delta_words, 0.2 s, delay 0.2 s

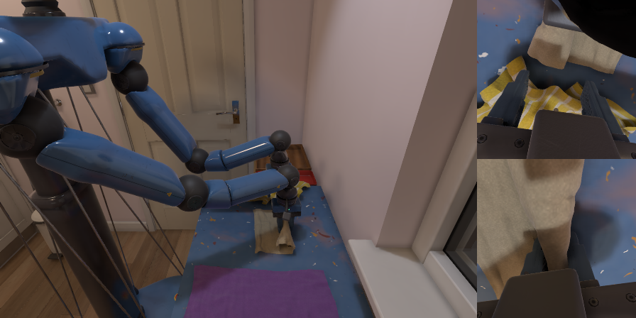R 137 667 672, 0 100 -1, 100 0 2, 27. L 129 596 792, 0 100 0, -100 0 -3, 66. Base. Camera 1504, -2 48 87, 100 5 0

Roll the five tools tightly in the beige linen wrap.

R right 0 close 1 L left 27 down 7 near 15 tipnear 1 cw 1 tipright 9 close 28
